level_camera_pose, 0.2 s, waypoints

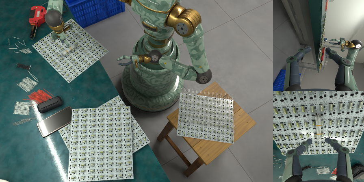R -334 924 679, 0 100 0, 71 0 -71, 24, tips 0 -18 96, 0 17 97. L -78 983 619, -99 14 -8, -14 -99 -1, 28, tips 0 19 96, 0 -19 97. Camera 1738, 0 91 43, 100 0 0
R416731420500600500571500429024t500500500i500500500 L480746405401514492486401499028t500500500i500500500

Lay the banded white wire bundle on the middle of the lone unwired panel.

R416722419500600500571500429025t500499500i500501500
